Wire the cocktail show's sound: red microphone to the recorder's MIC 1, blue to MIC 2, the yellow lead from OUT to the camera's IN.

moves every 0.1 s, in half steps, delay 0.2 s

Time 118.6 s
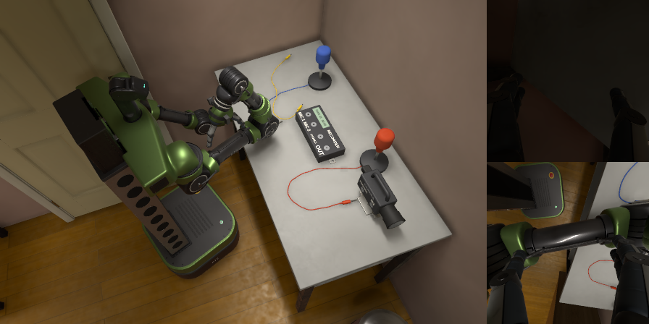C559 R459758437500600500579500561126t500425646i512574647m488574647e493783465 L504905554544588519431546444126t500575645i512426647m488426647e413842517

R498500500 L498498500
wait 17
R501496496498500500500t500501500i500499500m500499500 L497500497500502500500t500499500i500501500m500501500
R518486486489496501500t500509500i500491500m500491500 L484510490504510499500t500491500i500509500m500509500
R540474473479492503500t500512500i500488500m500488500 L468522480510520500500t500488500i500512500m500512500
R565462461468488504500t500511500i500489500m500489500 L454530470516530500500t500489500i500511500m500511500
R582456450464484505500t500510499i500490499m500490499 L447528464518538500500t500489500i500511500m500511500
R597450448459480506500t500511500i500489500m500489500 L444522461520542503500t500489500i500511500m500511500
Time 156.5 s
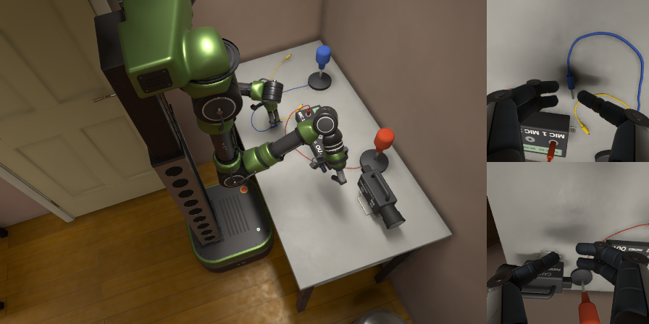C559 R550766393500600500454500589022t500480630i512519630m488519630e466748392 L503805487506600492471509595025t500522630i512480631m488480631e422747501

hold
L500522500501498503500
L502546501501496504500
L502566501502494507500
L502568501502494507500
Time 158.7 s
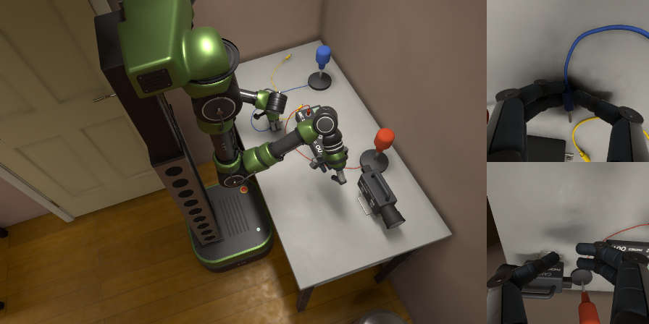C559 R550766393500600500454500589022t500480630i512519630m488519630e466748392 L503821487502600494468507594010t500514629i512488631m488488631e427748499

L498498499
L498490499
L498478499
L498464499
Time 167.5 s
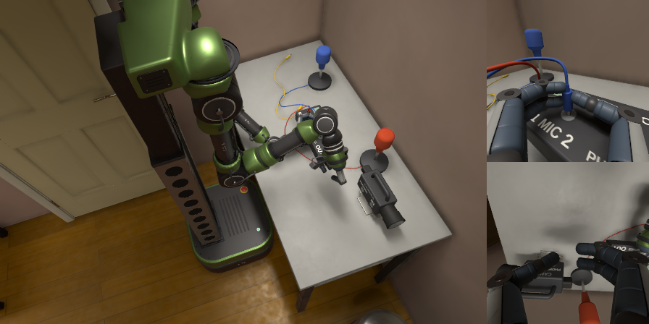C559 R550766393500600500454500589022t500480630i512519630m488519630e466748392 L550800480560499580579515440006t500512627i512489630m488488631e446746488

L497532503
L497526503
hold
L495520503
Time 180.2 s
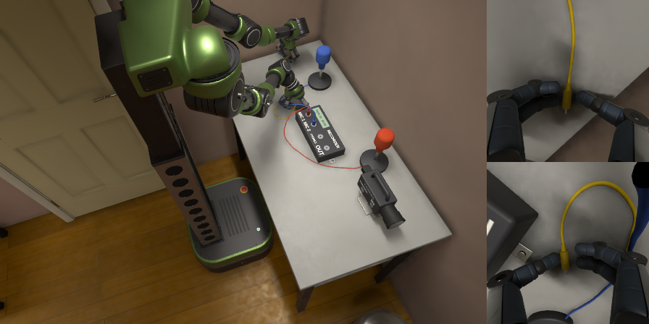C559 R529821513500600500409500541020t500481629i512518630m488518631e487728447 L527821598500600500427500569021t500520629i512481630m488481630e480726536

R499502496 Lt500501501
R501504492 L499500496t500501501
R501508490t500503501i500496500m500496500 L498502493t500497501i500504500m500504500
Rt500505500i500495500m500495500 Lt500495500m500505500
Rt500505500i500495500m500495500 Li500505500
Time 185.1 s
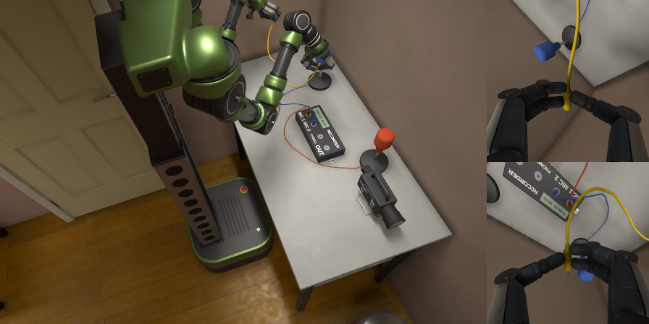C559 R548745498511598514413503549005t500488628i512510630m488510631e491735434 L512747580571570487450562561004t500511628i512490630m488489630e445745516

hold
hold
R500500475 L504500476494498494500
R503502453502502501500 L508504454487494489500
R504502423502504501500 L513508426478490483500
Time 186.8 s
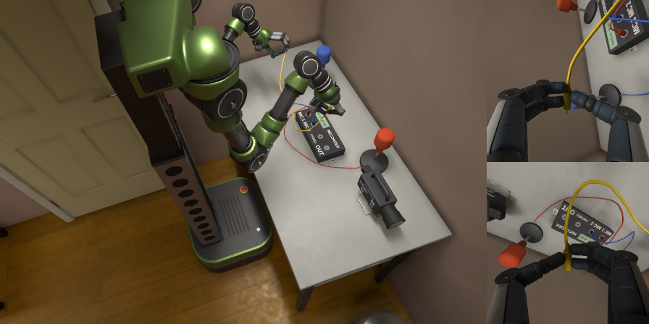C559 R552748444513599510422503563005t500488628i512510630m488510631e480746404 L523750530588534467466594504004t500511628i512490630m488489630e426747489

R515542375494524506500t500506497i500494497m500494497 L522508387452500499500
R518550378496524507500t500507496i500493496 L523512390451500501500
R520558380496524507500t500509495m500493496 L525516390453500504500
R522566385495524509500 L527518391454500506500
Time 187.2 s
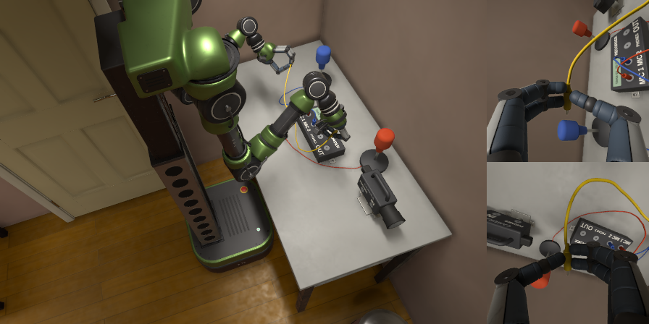C559 R555755419510599506432502574005t500488628i512510630m488510631e473748395 L527751508589521459467591475004t500511628i512490630m488489630e416745485

R527574391495524509500 L529522392453498508500
R530582400498524508500 L532526395455496511500
R534588406498522506500 L536532396454494512500
R537592411498520506500 L541538398456490513500
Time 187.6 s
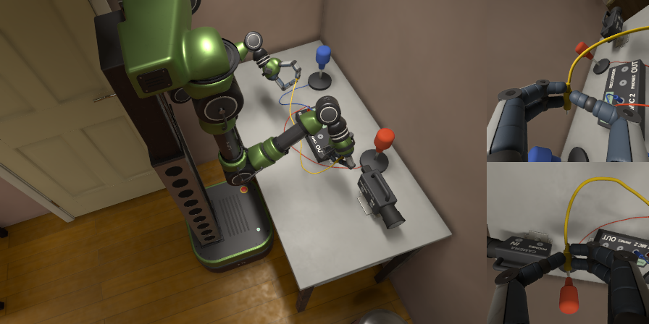C559 R559765402505600503442501581005t500489628i512510630m488510630e471748393 L531753491589513456465581453004t500511628i512490630m488489630e411745487

R539596418496518505500 L546544397456488513500
R542596423497516503500 L551548401456488513500
R540594429497514503500 L556552405456488511500
R535586436497512501500 L559556410455488509500
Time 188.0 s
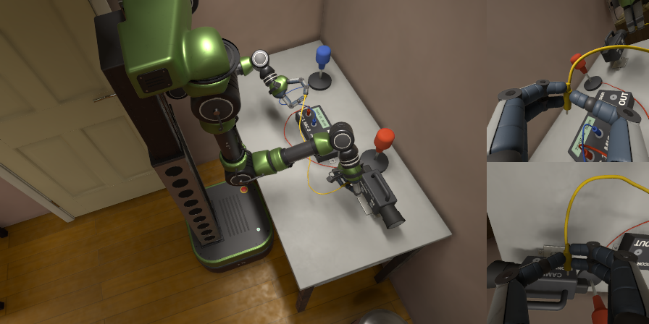C559 R565781386501600502453499588005t500489628i512510630m488510630e473748393 L538759474590509458463563432004t500511628i512490630m488489630e410745493

R532572445497512501500 L559560416456488507500
R531552464498510499500 L557564426456490507500
R533530481 L554566436456492507500
R523512495500504500500 L551570445455490509500
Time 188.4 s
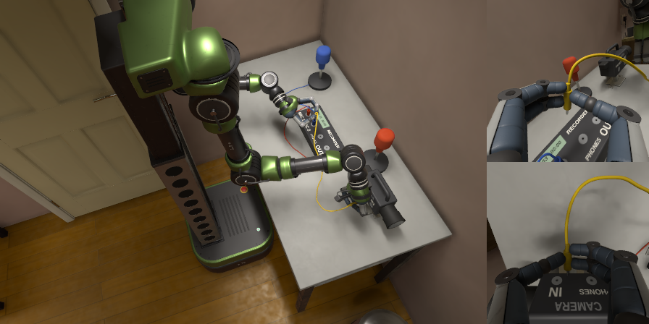C559 R572796375499600501460499591005t500489628i512510630m488510630e479747392 L548769458593504463465540415004t500511628i512490630m488489630e417747498

R513502500t500505497i500495497m500495497 L546574456459490510500
L532580472470492509500
L517578487
L503568497493498502500
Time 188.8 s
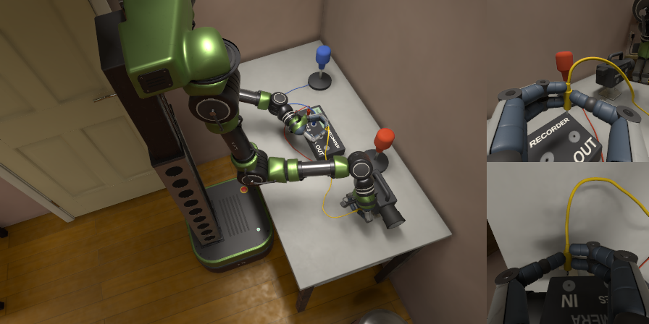C559 R576800372499600501463499593005t500488628i512510630m488510630e484746392 L558781448595499468469515406004t500511628i512490630m488489630e431748498

L498554499
L497534501
hold
hold
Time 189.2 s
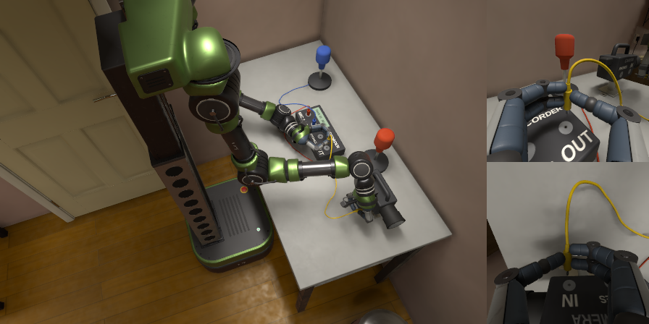C559 R576800372499600501463499593005t500488628i512510630m488510630e484746392 L560793446596499470471507405004t500511628i512490630m488489630e439748496

hold
hold
hold
hold
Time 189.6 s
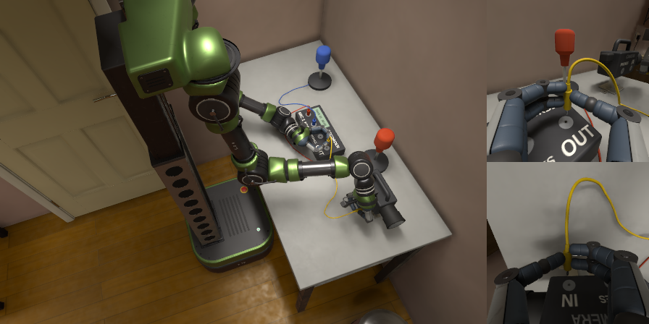C559 R576800372499600501463499593005t500488628i512510630m488510630e484746392 L560795446596499470471507405004t500511628i512490630m488489630e441748496

L497500503
R499498504
hold
hold
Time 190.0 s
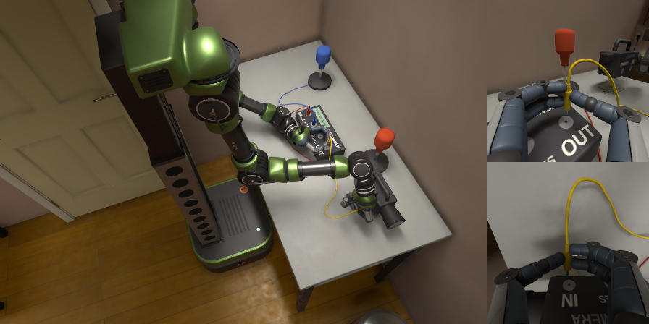C559 R576800372499600501463499593005t500488628i512510630m488510630e484746392 L560795447596499470471507405004t500511628i512490630m488489630e441748496

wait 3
R498498499 L497500501
R500494500500498500500 L499506502497500501500
R504490501500496500500 L499512502
R508490502 L499514502
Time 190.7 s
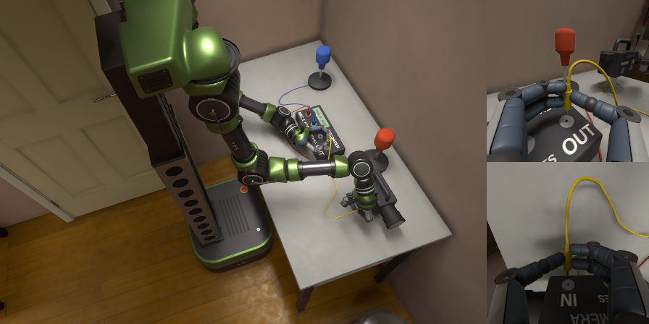C559 R576800372499600501463499593005t500488628i512510630m488510630e484746392 L560796447596499470471507405004t500511628i512490630m488489630e441748496

R511494506 L500514500
R509498505 L500514500
R509498505 L498512499
R507498504 L497514501
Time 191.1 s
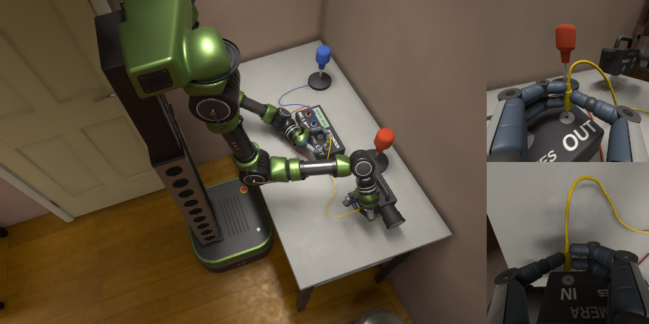C559 R578799373499600501461499592005t500488628i512510630m488510630e486746392 L560798447596499470471506405004t500511628i512490630m488489630e443747495

R509498505 L497512501
R511498506 L497510501
R511498504
R510498503
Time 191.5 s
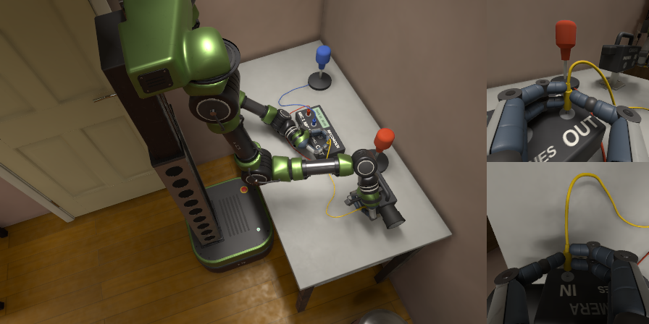C559 R580799374499600501461499592005t500488628i512510630m488510630e487746392 L560800447596499470471506405004t500511628i512490630m488489630e445747495

hold
Rt500507497i500494497m500495498
Rt500507496m500494497
Rt500508495i500493496
Rt500509495i500492496m500493496
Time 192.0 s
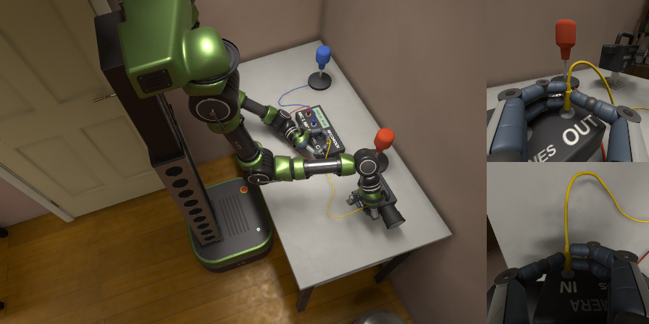C559 R581799374499600501461499592005t500488628i512510630m488510630e489745392 L560800447596499470471506405004t500511628i512490630m488489630e445747495

Rt500512492i500489494m500490494 L497506501t500489493i500509495m500511494
R503498503t500514491i500488493m500488494 L497514501t500487491i500511494m500512493
R509498505 L497522501
R515498507m500488493 L497530501
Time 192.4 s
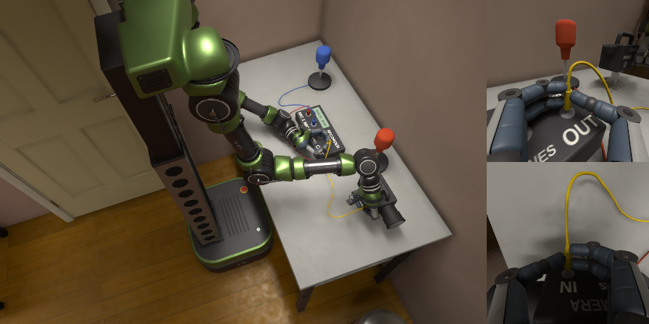C559 R581799374499600501461499592004t500489628i512510630m488510630e489745392 L560801447596499470471506405004t500511627i512490630m488489630e445747495

R521498507i500487492 L496532501t500488493
R527498509
R529498509
hold
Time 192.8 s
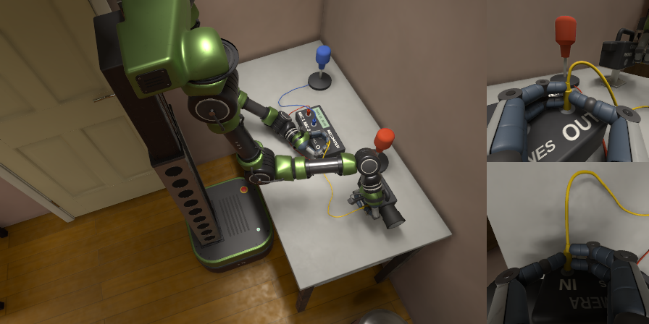C559 R582799374498600501461499592004t500489628i512510630m488510630e490745392 L561803447595498470470506405003t500509626i512490630m488489630e449747494

hold
hold
hold
R504498501 L497508503
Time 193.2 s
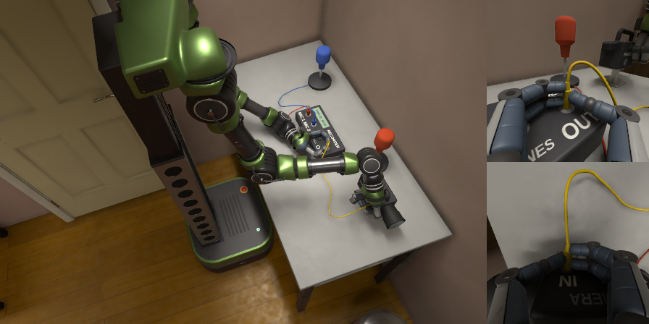C559 R584799375498600501461499592004t500489628i512510630m488510630e492744392 L560803447595498470471506405003t500509626i512490631m488489631e449746494

R494498498 L497496503
R492498498i500488493 L497494503
hold
hold
hold
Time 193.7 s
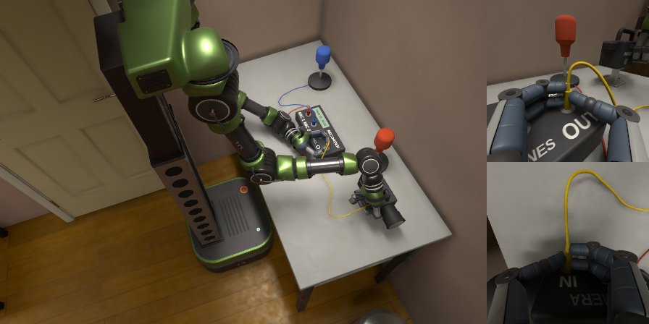C559 R583799375499600501461499592004t500489628i512510630m488510630e491745392 L560803447596500470470506405002t500509626i512490630m488489631e446747494

Rt500510494i500490495m500491495
Ri500491495 L499496502t500492495i500509495m500510494
R497498501t500512492i500489494m500489494 L499498502t500494497i500507496m500508495
R501498503t500513491i500488493m500488493 L499502502t500496498i500505497m500507496
Rt500507496i500494497m500494497 L497504501t500497499i500504498m500506497
R501498503t500499500i500499500m500499500 Lt500502501i500499499m500500499
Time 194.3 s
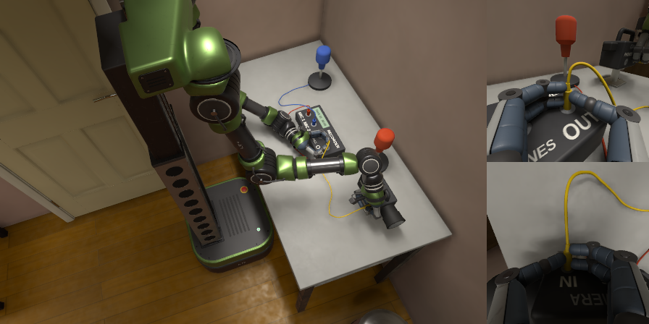C559 R583799375499600501461499592004t500489628i512510630m488510630e491745392 L560803447596499470471506405003t500510627i512490630m488489631e446747494

Rt500498500i500501500m500501500 Lt500508502i500493500m500494499
Rt500497500i500503500m500503500 Lt500509502i500492500m500493499
Rt500497500i500504500m500504500 Lt500509502i500492500m500493499
Rt500494500i500508499m500508499 Lt500504501i500496500m500496500
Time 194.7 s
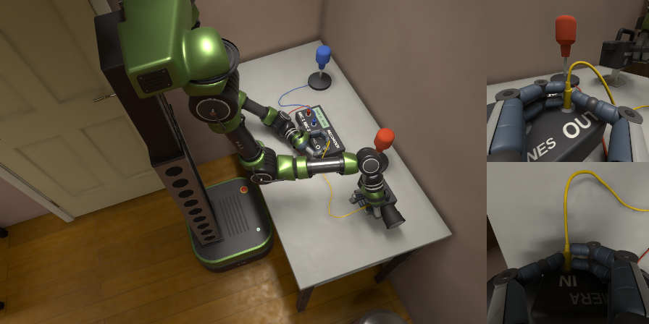C559 R583799375499600501461499592007t500487628i512511631m488511631e491745392 L560803447596499470471506405011t500514628i512487630m488486630e447747494

Rt500494501i500508500
Rt500496501i500505500m500504500
Ri500501500
hold
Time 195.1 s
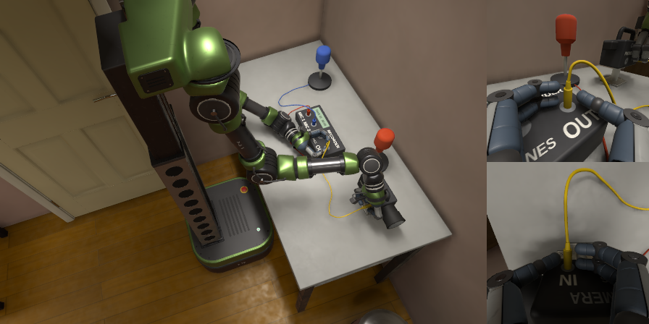C559 R584799375499600501461499592021t500481629i512519631m488519630e491745392 L560803447596500470471506405022t500520629i512481630m488481630e447747494

R494488498 L487498502
R485472495 L468496507
R471456491498500499500 L447488502
R456448488 L433480491499500497500
R444442484497502501500 L426464481497502495500
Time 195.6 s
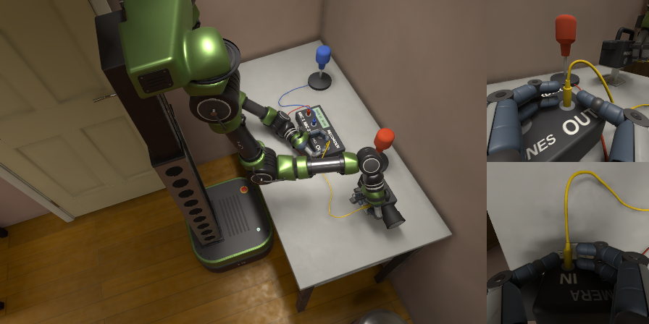C559 R583798375499600501461499592021t500480629i512519631m488519631e491745392 L559803447596500470471506405022t500520629i512481630m488481630e445747495

R437440482497504501500 L421450479493504489500
R437440482495506503500t500495500i500505500m500505500 L424438482492506487500t500505500i500495500m500495500
R440446483 L432430482494508486500
R454458487495504503500 L457440482494508487500
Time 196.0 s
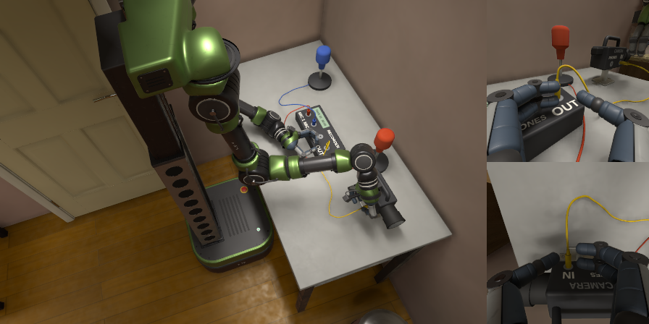C559 R575788372499600500462500592021t500480629i512519631m488519631e484746392 L547798445595497470470505405022t500520629i512481630m488481630e432748498

Rt500498500 L487470481493510489500
R489490496 L509496486492510491500
hold
hold
